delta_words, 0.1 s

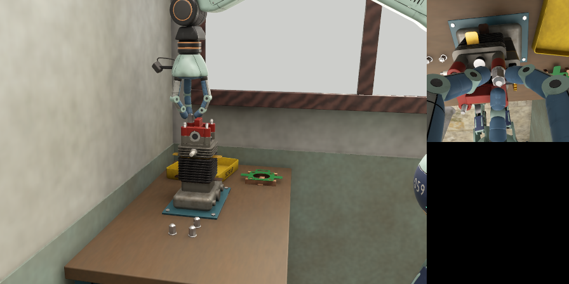R -58 175 996, 1 100 1, 73 -1 68, 19, tips 0 -18 146, 15 9 147, -15 9 147. Base. Camera 411, 0 25 97, 100 -1 0

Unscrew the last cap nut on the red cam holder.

R down 3 cw 17 open 1t500500500i500500500m500500500 B500500500
